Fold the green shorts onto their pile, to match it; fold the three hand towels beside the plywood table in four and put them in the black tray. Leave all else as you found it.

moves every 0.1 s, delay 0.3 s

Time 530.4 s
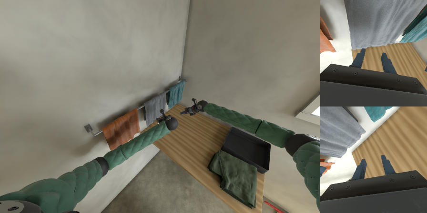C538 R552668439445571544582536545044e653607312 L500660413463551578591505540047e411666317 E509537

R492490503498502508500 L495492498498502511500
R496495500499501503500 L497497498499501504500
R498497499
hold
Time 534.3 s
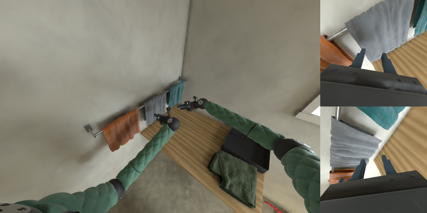C538 R543658446424551541564572529047e646617313 L495652413448535578578557526047e436684293 E509537

R489485507496503513500 L496489499497504517500
R491486508496503514500e480516506 L495489499497504517500
R490486507496503514500 L495490499497504517500
R490485507496503513500 L495490499497504517503
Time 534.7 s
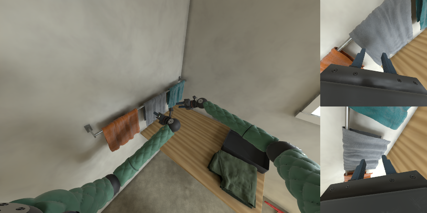C538 R540653449418540541552582523047e643622313 L493648413446527580565573520047e431682297 E509537

R490485508495503513500 L496490499497504518500
R489486507495502513503 L496490499497504517500
R490486507496502513500 L496490499497503516500
R491486507496503512500 L497491499497503516500e486489515
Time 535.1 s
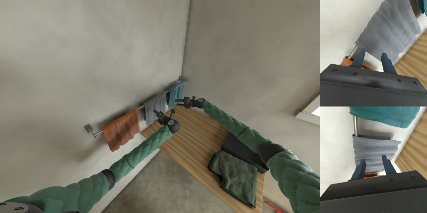C538 R536648452414527543536592515047e638627313 L492645412445517582546588512047e424679301 E509537

R492487506496503512500 L497491499497504515500
R493487506497502511500 L496492499497504514500
R493489505497502510500 L497492499498503513500
R494490505497502508500 L497493499498502511500
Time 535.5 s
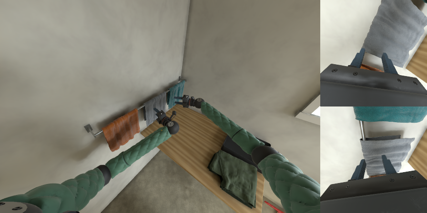C538 R532642456411512544516598506047e630634314 L491641412447507584521598505050e415674307 E509537

R494491504498502507500 L498493499498502509500
R496492503498502506500 L498494499499502508500
R498495501499501504500
hold
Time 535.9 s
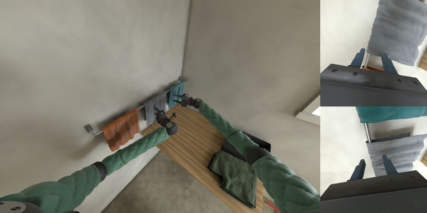C538 R530638459411503546504600501050e625638314 L490638412449501586504600501050e410671309 E509537

L500499499500500500500
hold
hold
hold
Le507503498
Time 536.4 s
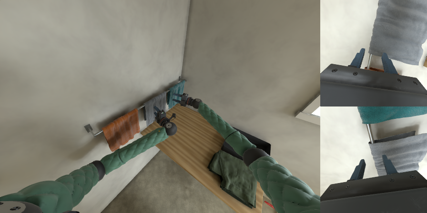C538 R530638459412500547500600500050e624639314 L490638413450500587500600500050e408670310 E509537

Le516513486
L500498498e524520477
Le528522473
Le530521473
Le531520473
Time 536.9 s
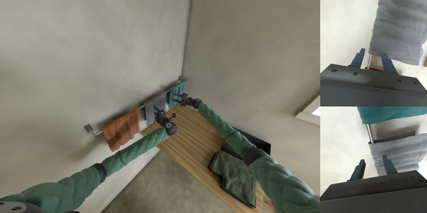C538 R530638459412500547500600500050e624639314 L490638413450500587500600500050e411672307 E509537

Le533518473
Le534516473
Le534513475
Le525508484
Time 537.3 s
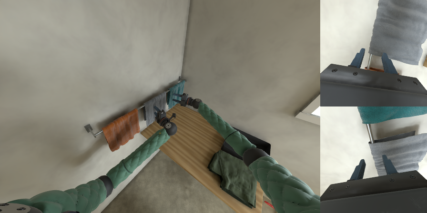C538 R530638459412500547500600500050e623639314 L490638413450500587500600500050e426684291 E509537

L498499499
hold
hold
hold
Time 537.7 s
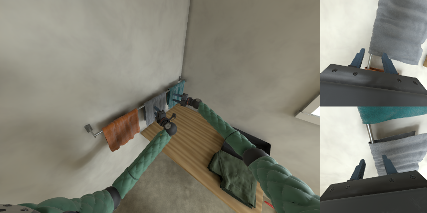C538 R530638460412500547500600500050e623639315 L490638413450500587500600500050e435688283 E509537

hold
R494498501 L496499502
R489499503e486496512 L492499506
R484499506 L487500510
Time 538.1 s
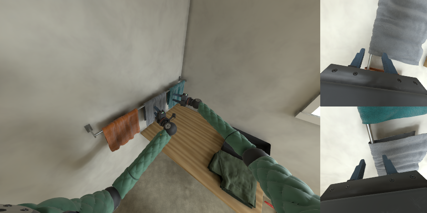C538 R530638459412500547500600500050e623639315 L490638413450500587500600500050e435688283 E509537

R483499508 L485500512
R480500509 L485500513
R480499510 L484499514
R481498512 L482499514
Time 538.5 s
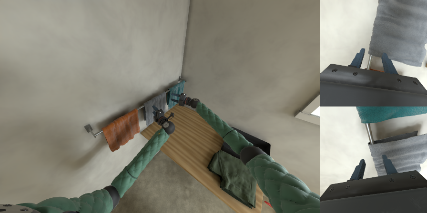C538 R525638462412500547500600500050e620639317 L486639416450500587500600500050e433687284 E509537

R481498513 L481499514
R481499513 L482499514
R481498513 L482498514
R483497512e473490519 L483498512
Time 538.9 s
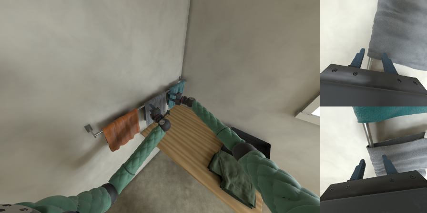C538 R517639468412500547500600500050e611638323 L479639423450500587500600500050e428686287 E509537

R486497511 L485498511
R488498509 L488498509
R490498507 L491498507
R495498503 L495498503
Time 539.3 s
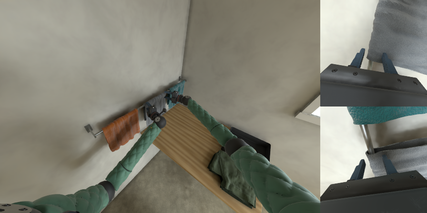C538 R510639473412500547500600500050e603635328 L472639429450500587500600500050e425684289 E509537

hold
hold
hold
R501498499
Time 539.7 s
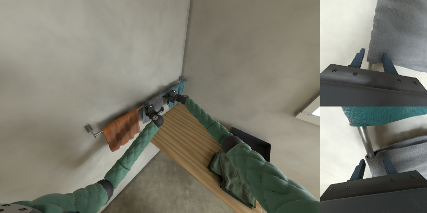C538 R507639475412500547500600500050e600634330 L469639431450500587500600500050e424684290 E509537

L500499499
L501499499
hold
hold
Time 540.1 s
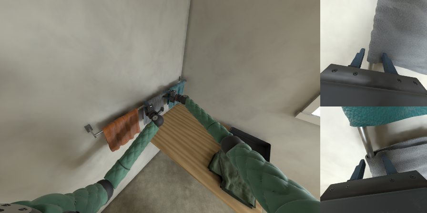C538 R507639475412500547500600500050e599634330 L469639431450500587500600500050e424684290 E509537

hold
hold
hold
hold
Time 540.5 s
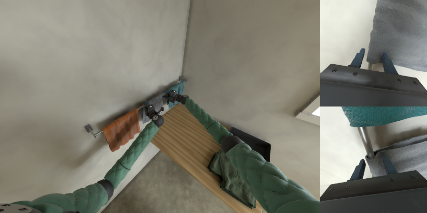C538 R507639475412500547500600500050e600634330 L470639431450500587500600500050e424684290 E509537

hold
hold
hold
hold
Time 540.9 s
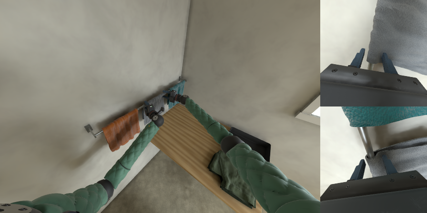C538 R507639475412500547500600500050e600634330 L470639431450500587500600500050e424684290 E509537

hold
hold
hold
hold
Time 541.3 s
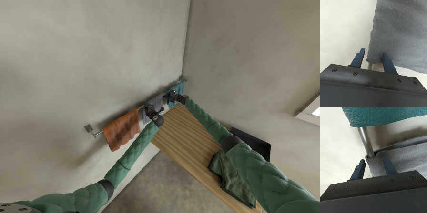C538 R507639475412500547500600500050e600634330 L470639431450500587500600500050e424684290 E509537

hold
hold
hold
hold
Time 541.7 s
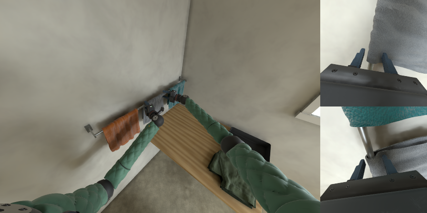C538 R507639475412500547500600500050e600634330 L470639431450500587500600500050e424684290 E509537

hold
hold
hold
hold
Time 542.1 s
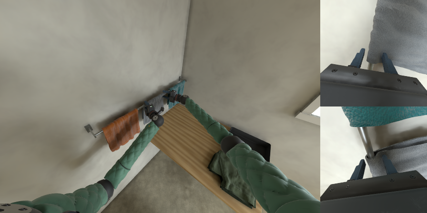C538 R507639475412500547500600500050e600634330 L470639431450500587500600500050e424684290 E509537

hold
hold
hold
hold
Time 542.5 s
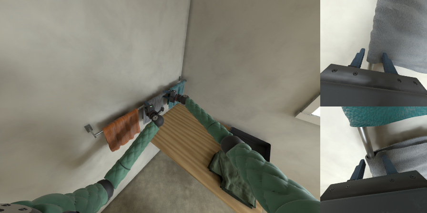C538 R507639475412500547500600500050e600634330 L470639431450500587500600500050e424684290 E509537

hold
R499498500500500500497 L499498500500500500497
R497497501 L497498501
hold
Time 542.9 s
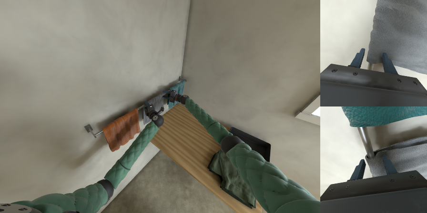C538 R507639475412500547500600500050e600634330 L470639431450500587500600500050e424684290 E509537

R499498500500500500497 L498498500
R500498499 L500498499500500500497
R500497499500500500497
L500499499500500500497
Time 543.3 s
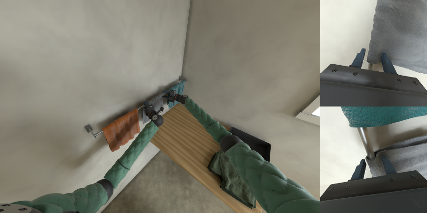C538 R506639476412500547500600500044e599634330 L469639432450500587500600500047e423684290 E509537

R500498498500500500497
L500498499500500500497
R500498498500500500497
L501498498500500500497
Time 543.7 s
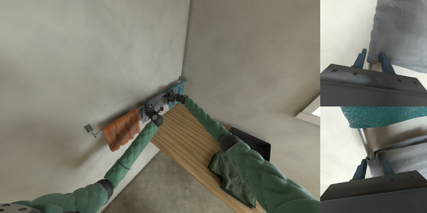C538 R506639476412500547500600500038e598634330 L469639432450500587500600500041e423683290 E509537

R501498499500500500497
L500498499500500500497
R500497498500500500497 L500498499
R500497498 L500498499500500500497
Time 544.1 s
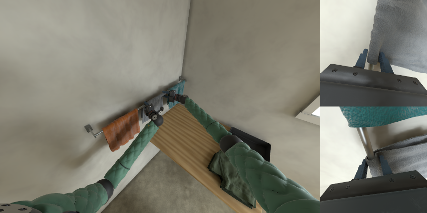C538 R506639476412500547500600500032e598634330 L469639432450500587500600500035e424684290 E509537

R501498498501500500497
R501498499 L500499499501500500497
R500498499500500500497
L500498498500500500497
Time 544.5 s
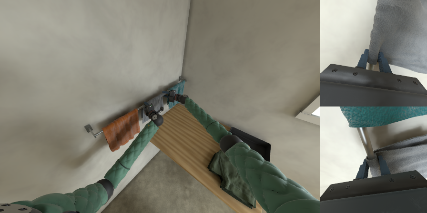C538 R506639476412500547500600500026e598634330 L469639432450500587500600500029e424683290 E509537

R500498498500500500497
L500499499500500500497
hold
hold
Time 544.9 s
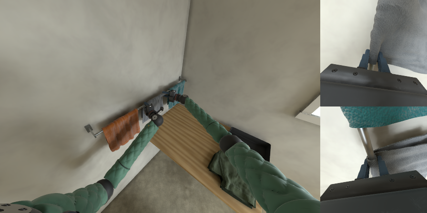C538 R506639476412500547500600500022e598634331 L469639432450500587500600500024e424684290 E509537

hold
hold
hold
hold
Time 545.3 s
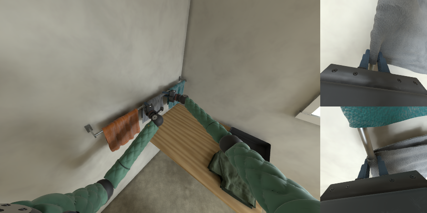C538 R506639476412500547500600500022e598634331 L469639432450500587500600500022e423684291 E509537

hold
hold
hold
hold
